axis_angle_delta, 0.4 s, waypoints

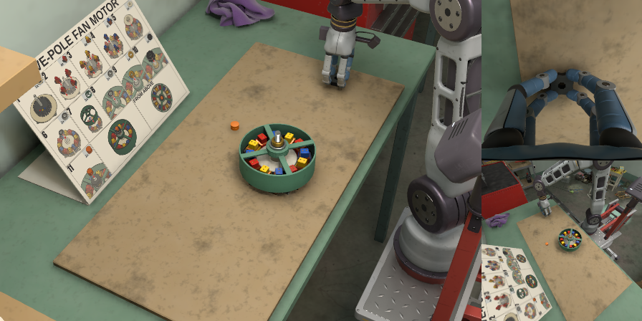R 666 -237 31, 0 0 -100, -14 99 0, 12, tips 18 -14 146, 18 14 146, -18 15 145, -18 -14 146. Base. Camera 240 1013 1005, 35 -63 -70, -88 -48 -1

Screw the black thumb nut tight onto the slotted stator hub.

position: -0.2 13.0 7.5; rotation: -0.01 0.00 1.00 25.3; gripper: 0.0; thumb: 0.0 0.9 -0.4; index: 0.0 -1.4 -0.6; middle: 0.0 -1.3 -0.5; ring: 0.0 1.4 -0.6
base: 0.0 0.0 0.0
